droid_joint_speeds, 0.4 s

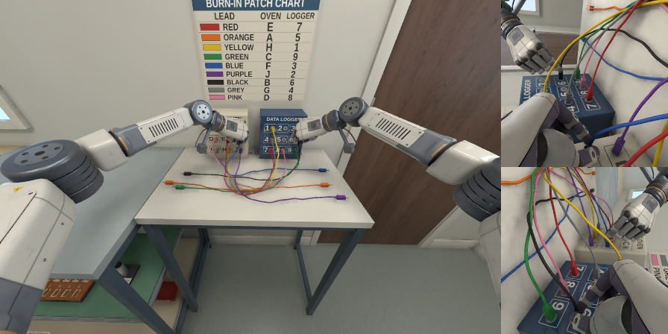R joints 98 40 -89 66 121 -49 -93, 750 -192 107, 70 6 -71, -9 100 0, 0, tips 18 38 124, 16 55 126, 6 44 69, -10 41 61, -21 40 55. L joints 99 25 -92 64 114 -42 -80, 755 42 103, 70 -9 -71, 12 99 0, 0, tips 19 -36 124, 17 -54 125, 7 -44 68, -10 -41 61, -21 -40 55. Torso joints 521. Base. Head 0 34. Camera 137 0 401, 83 0 -56, 0 -100 0

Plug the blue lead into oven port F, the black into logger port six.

[0.00, 0.00, 0.00, 0.00, 0.00, 0.00, 0.00, 0.94, -0.002, -0.023, 0.004, -0.003, 0.029, 0.003, 0.000, 0.000, 0.004, 0.000, -0.004, 0.012, -0.001, 0.000, 0.006, 0.00, 0.00, 0.00, 0.01, 0.00, 0.00, 0.00, 0.94, 0.002, 0.025, 0.003, -0.004, -0.027, 0.002, 0.000, 0.000, 0.012, 0.000, -0.001, 0.007, -0.001, 0.001, 0.006, 0.000, 0.000, 0.000, 0.000, 0.00, 0.00]
